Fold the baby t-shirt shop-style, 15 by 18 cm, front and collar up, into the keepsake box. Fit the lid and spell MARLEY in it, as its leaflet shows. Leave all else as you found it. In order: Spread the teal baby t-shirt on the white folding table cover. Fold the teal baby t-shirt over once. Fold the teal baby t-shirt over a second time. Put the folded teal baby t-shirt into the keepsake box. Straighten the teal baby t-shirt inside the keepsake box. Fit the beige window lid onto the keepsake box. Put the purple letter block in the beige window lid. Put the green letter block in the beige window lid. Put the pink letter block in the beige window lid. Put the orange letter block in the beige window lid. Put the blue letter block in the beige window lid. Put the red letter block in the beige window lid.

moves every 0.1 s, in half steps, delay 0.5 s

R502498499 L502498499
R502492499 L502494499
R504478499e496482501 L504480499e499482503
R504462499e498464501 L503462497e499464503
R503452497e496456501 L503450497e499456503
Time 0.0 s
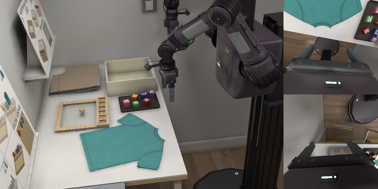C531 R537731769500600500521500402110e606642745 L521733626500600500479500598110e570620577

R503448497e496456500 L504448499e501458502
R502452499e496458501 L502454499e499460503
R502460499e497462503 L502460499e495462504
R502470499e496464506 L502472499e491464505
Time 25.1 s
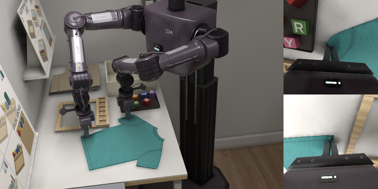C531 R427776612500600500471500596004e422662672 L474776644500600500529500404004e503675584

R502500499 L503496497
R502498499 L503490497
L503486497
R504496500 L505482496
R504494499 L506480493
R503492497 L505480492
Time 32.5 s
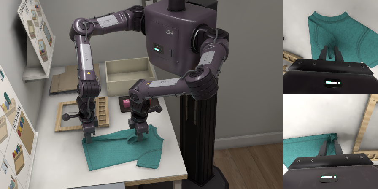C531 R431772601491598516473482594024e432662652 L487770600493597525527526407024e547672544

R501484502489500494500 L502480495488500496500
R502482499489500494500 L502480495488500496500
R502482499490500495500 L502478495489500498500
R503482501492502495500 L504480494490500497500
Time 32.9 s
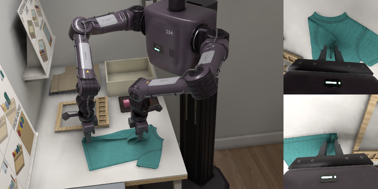C531 R431771601493599513472485595024e431661653 L487769599493597523527524407024e547671544

R503486501492502497500 L505484496492500497500
R503488501495500498500 L504488499493500498500
hold
R500496500497500499500
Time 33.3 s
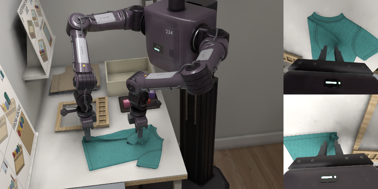C531 R430767601497600505472494596024e427659660 L487765598496599514527515405024e543667545

L502498499
R501500502500500500500
hold
hold
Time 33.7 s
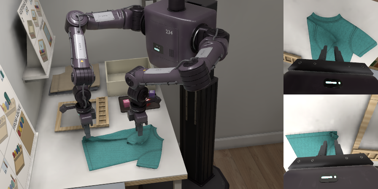C531 R431765601499600501472499596024e425658665 L488762597497600509528509404024e541664546

R503498501
R504498499
hold
hold
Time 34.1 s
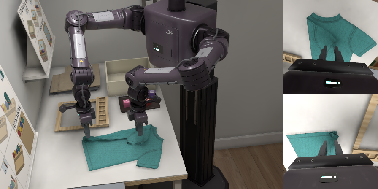C531 R431765601500600500472500596024e425658665 L488762597497600509528509404024e541664546

hold
R498500511
R494500524
R490502534
R489504538
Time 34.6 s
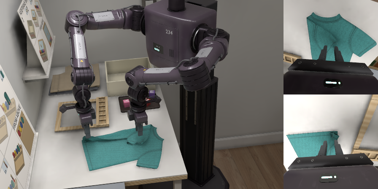C531 R431765600500600500472500596024e425658665 L488762597497600509528509404024e541664546

R490506540
R490508536
R492510529
R495514526e497500510
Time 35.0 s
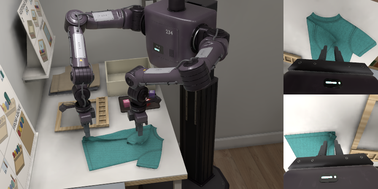C531 R430765603500600500472500596024e424658667 L488762597497600509528509404024e541664546

R497520520
R498526516
R500528511
R500522506
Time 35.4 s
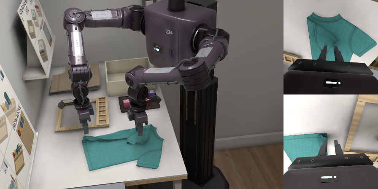C531 R427767611500600500472500596024e421658674 L488762597497600509528509404024e541664546

R500510500
R502500495
R505496490
R506496487
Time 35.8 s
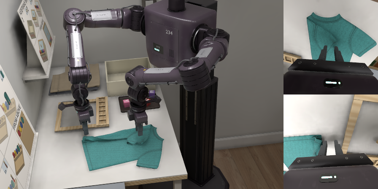C531 R426772615500600500472500596024e421659676 L488762597497600509528509404024e541664546

R506496487
R505494485
R504494483
R505496485
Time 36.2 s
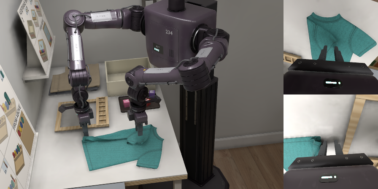C531 R426774615500600500472500596024e421661675 L488762597497600509528509404024e541664546

R505496485
R502496484
R502498484
R505500485
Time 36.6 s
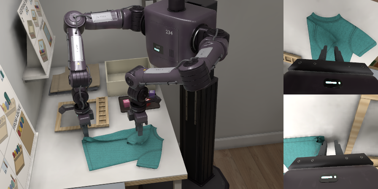C531 R427774611500600500472500596024e421661673 L488762597497600509528509404024e541664546

R505498485
R504498483
R502498482
R502500484
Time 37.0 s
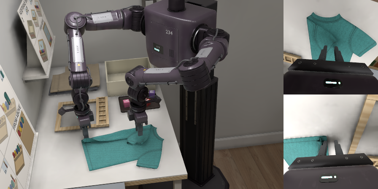C531 R427773608500600500472500596024e422661670 L488762597497600509528509404024e541664546

R502500484
R504498483
R502498484
R502498484
